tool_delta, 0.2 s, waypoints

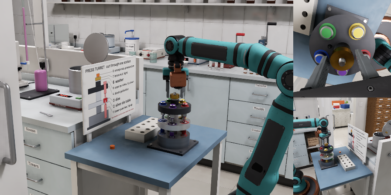R 130 397 1554, 0 100 0, 100 0 0, 51. Camera 1442, 0 26 97, 100 -1 0

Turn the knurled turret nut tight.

R500500500500500444500
